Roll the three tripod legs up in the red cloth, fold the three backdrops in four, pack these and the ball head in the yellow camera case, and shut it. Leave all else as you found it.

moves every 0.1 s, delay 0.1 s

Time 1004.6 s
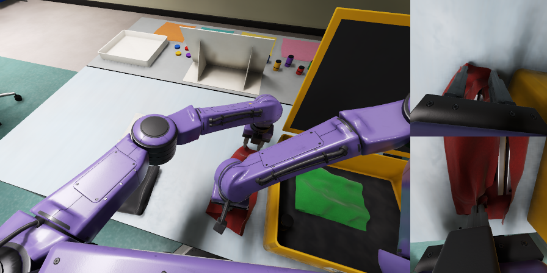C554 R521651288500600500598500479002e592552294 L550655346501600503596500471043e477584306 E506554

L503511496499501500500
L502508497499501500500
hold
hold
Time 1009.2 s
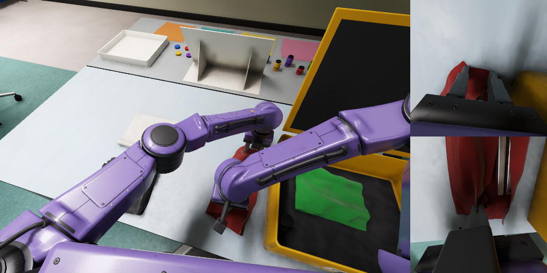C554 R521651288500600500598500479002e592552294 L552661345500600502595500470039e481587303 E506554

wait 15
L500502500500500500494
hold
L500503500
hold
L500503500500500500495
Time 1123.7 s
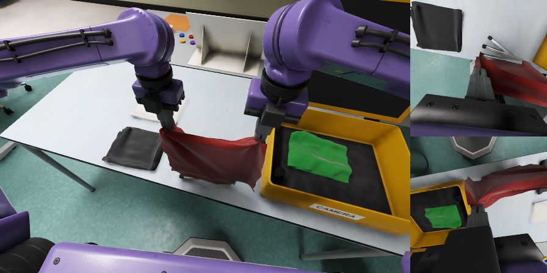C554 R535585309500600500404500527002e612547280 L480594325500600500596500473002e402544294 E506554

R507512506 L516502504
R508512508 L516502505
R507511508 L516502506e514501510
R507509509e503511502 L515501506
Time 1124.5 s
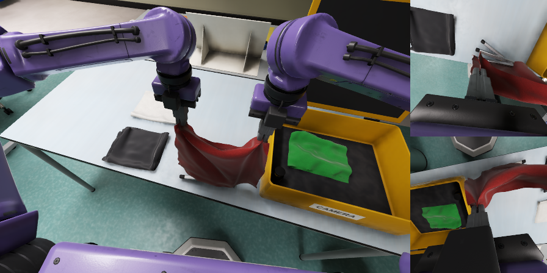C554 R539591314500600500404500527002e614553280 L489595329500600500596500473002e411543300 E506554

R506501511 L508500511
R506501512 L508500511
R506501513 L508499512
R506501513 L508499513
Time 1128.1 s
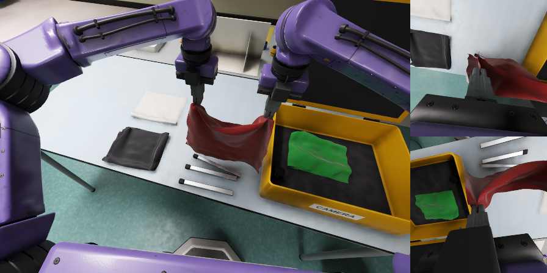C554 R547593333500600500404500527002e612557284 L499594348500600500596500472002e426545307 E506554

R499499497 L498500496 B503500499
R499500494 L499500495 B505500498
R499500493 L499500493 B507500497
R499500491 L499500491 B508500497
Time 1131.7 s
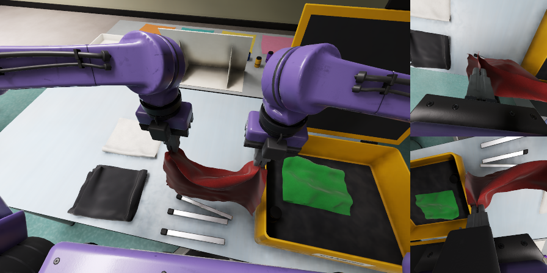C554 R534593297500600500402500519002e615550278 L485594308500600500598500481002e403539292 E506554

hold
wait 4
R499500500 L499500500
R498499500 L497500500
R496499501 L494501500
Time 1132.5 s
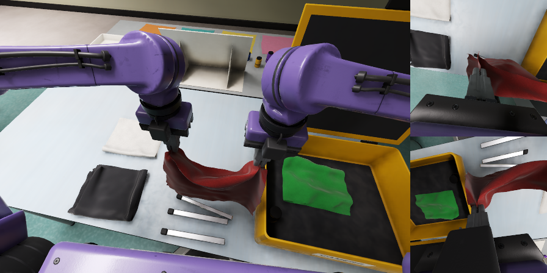C554 R534593297500600500402500519002e615550278 L485594308500600500598500481002e403539292 E506554

R495498501 L491501501
R493498501 L488502501
R492497501 L485502501
R491497501 L484503501
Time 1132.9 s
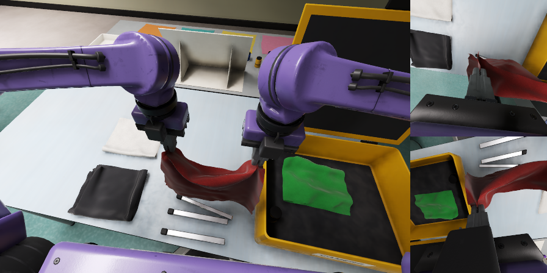C554 R533592298500600500402500519002e613550279 L483594308501600500598499481002e400540291 E506554

R491497501 L484503502
R491497501 L484502502
R491497502 L484502502
R491497502 L484502502
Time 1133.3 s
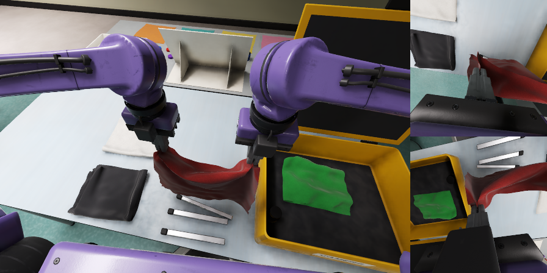C554 R530591298500600500402500519002e611548281 L478595309501600500598499481002e396542288 E506554

R492497502 L484503502
R491497501 L484503502
R492497501 L484503501
R492498501 L486502501500499501500
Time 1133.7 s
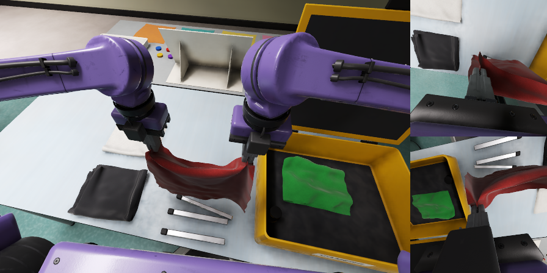C554 R527590299500600500402500519002e608547282 L472596309501600500598499481002e392545285 E506554

R493498501 L487502501
R494498501 L490501501
L493501501
hold
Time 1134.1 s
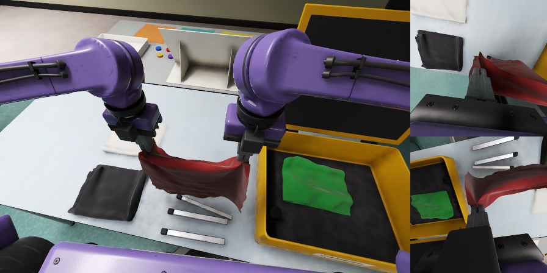C554 R525589299500600500402500519002e606546283 L468597310500600500598500482002e389547283 E506554

R499500500
hold
hold
hold
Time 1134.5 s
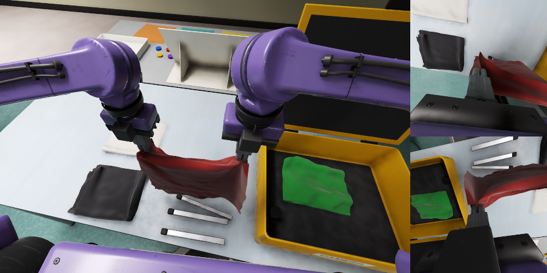C554 R524589299500600500402500519002e606546284 L467597310500600500598500482002e388547282 E506554

hold
hold
hold
hold
hold
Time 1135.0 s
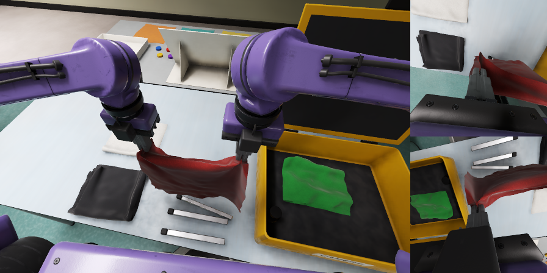C554 R524589299500600500402500519002e606546284 L467597310500600500598500482002e388547282 E506554

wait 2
R500502501 L500502501
R501504502 L500505503
R501509505 L501510506
R502513508 L502515509
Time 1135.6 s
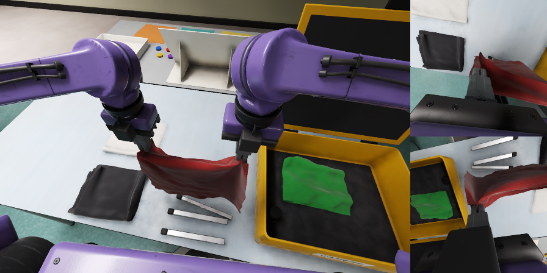C554 R524590300500600500402500519002e606546284 L467597310500600500598500482002e388547282 E506554

R503517512e502515506 L503519512
R504519515e502518506 L503521514e503511510
R504521517 L503522516
R504521519 L503521517
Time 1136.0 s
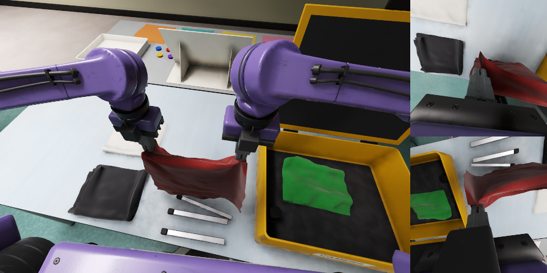C554 R525595303500600500402500519002e606550285 L468603314500600500598500482002e389549285 E506554

R504520521501500500500 L504519518
R504519522 L504518519
R504519522 L504517519501500499500
R504519523 L504517519
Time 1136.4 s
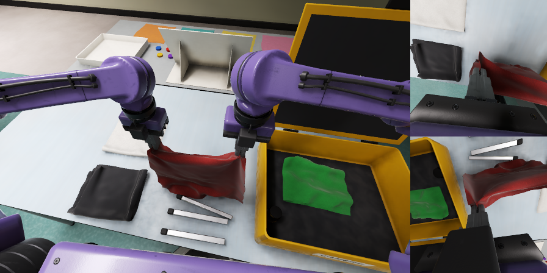C554 R526601309500600500402500519002e606555287 L469609319500600500598500482002e391552288 E506554

R504519523 L503517519
R504519523e500518505 L503517518
R505519522e499519505 L503517519
R505519522 L504516518
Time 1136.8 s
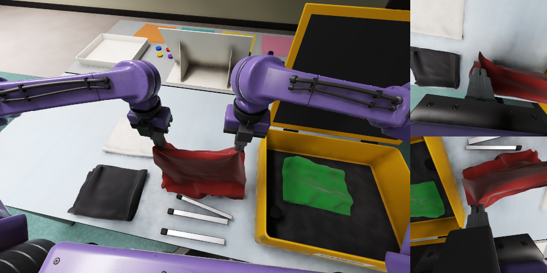C554 R527607317500600500402500519002e606560289 L470615326500600500598500482002e393554292 E506554

R505519522 L504516519
R504519523 L504516519
R504519523 L504516519
R504519523 L504516519
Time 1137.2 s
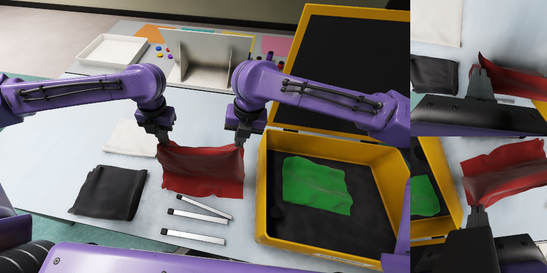C554 R529614324500600500402500519002e605565290 L471621332500600500598500481002e396556295 E506554

R505519522 L503516519e509510510
R505519522 L503516518e509512510
R504519522 L503517518
R504520521 L504517518501500500500
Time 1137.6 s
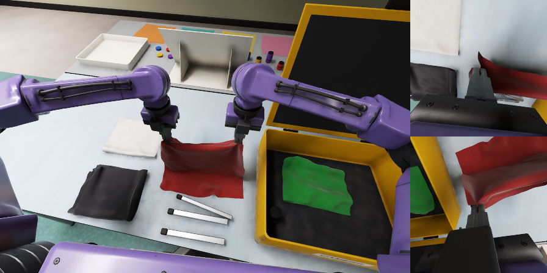C554 R530620332500600500402500519002e604569292 L472626338500600500598500481002e399559298 E506554

R504520521501500500500e495517504 L503517518e507506507
R504521521502500500500 L504518518502500500500e509508508
R504521521 L503518518e509510508
R504521521502500500500 L504518517
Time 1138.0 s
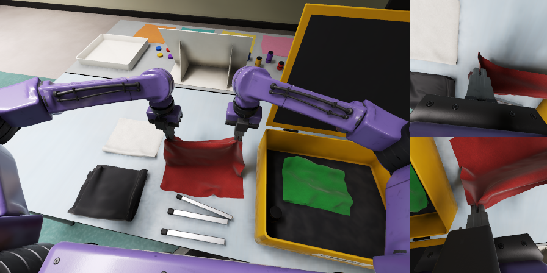C554 R532627339500600500402500519002e602575293 L474632344500600501598500481002e402562301 E506554

R504521520 L503518517502500499500
R504522520502500499500 L503518517
R504522520 L503519517
R504522520502500500500 L503519517502500500500
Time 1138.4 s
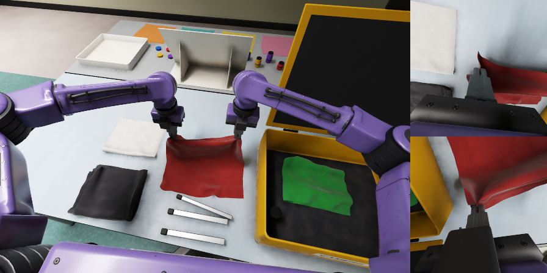C554 R533634345500600502402500519002e600579294 L475638350501600502598500481002e405565304 E506554

R504522519502500500500 L503519517502500500500
R503523519e492514502 L504519516
R504524518502500500500e491517502 L503519516502500499500
R503524518502500500500 L504520516502500499500
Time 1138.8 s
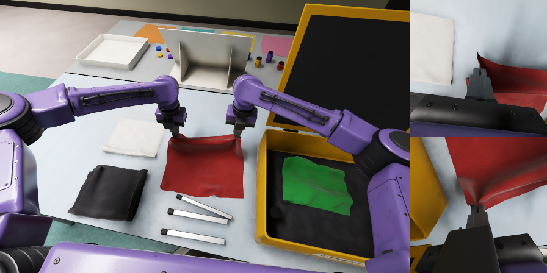C554 R534641352501600504402500519002e597583295 L476644355501600504598500481002e409568306 E506554

R503524517503500500500 L503520516503500499500
R503524517 L503521515
R504525516503500499500 L502521515503500500500
R503524516 L503521515
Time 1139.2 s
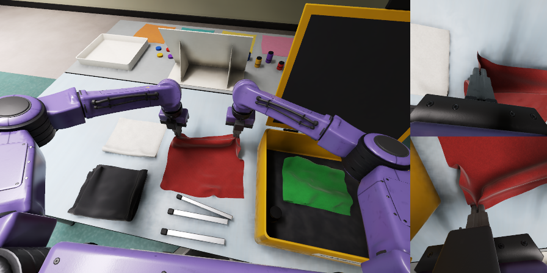C554 R535649358501600506402500519002e594587295 L477650360502600506598500481002e412572308 E506554

R503523515 L503519514502500500500e509514503
R502520513502500500500 L502517511502500500500
R502515510e493510500 L502513508
R501511506 L501509505
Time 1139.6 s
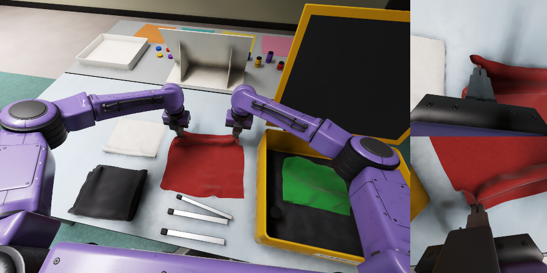C554 R536656362502600507402500519002e590591296 L478657364501600507598500481002e416576310 E506554

L501505503
hold
hold
hold
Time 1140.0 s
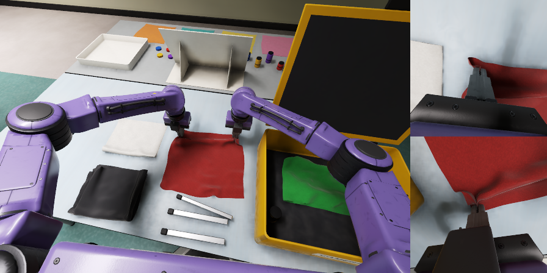C554 R536660364501600509402500519002e589593296 L478660366501600509598500481002e417578310 E506554

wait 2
R501500500500500500510 L498500500500500500510
R503500500500500500516 L497500501500500500518
R504500499 L495500501
R505500499500500500510 L494500501500500500512
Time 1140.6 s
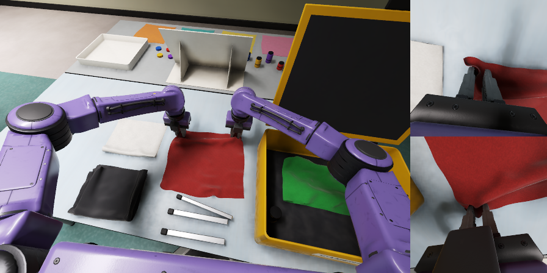C554 R537660364501600509402500519018e589593296 L478660366501600509598500481020e417578310 E506554

R505500499 L493500501
R505500499500500500508 L493500501500500500508
R505500499 L494500501
R505500499 L495500501
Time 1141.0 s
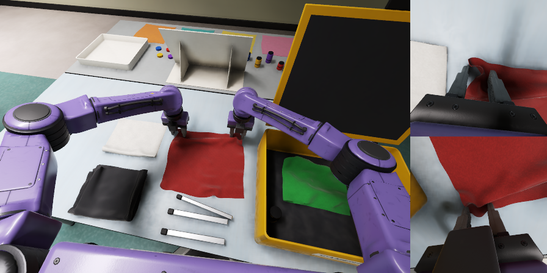C554 R538660364501600509402500519036e591593296 L476660367501600509598500481040e415578309 E506554

hold
hold
hold
hold
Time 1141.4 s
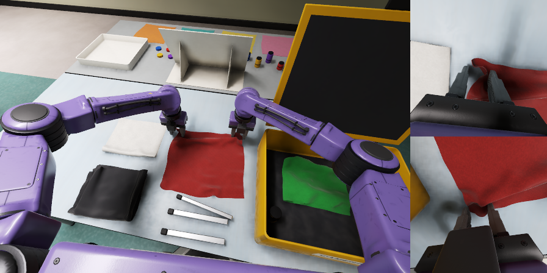C554 R540660364501600509402500519036e592592295 L474660367502600508598500481040e415578309 E506554

R499496499 L500496500499499500500
R499490499499500500500 L500491499498498500500
R497479498496500500500 L500481498497497500500
R496469497494500501503e497487504 L499472496495495500497
R495463495494500501503e498485504 L499467494494492500500
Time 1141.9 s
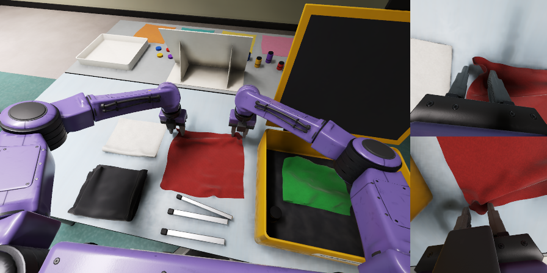C554 R539656363501600506402500519037e592591295 L474656367501600506599500483040e415576309 E506554

R497463493494500501500e500486503 L499467491494489501500
R498466491 L501471485496486501500
R499470489 L501474479498483501500
R500474487 L502477471499481500500e484484491
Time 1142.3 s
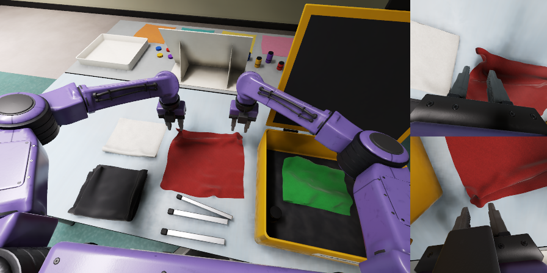C554 R538646362500600501402500519039e592586297 L474647364501600501600499494037e414571309 E506554

R500476485 L502478465499479500500
R500478483 L503480458499479500500
R500480481 L504482454499479500497
R501482480 L505485452499480500497
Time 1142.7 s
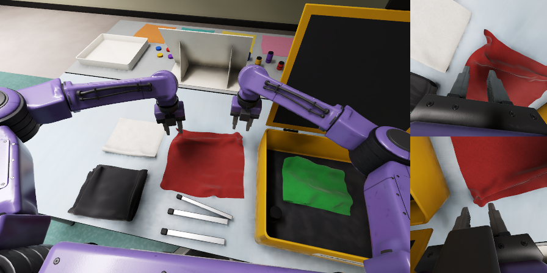C554 R538636356500600501402500519039e595582296 L475639352500600501598499519036e409565306 E506554

R501484479 L505488451499480500500e485486488
R501485480 L506491452499480500500e489488490
R501487480 L507495454499479500500e492490492
R502488480 L509497457499479500500e495490494
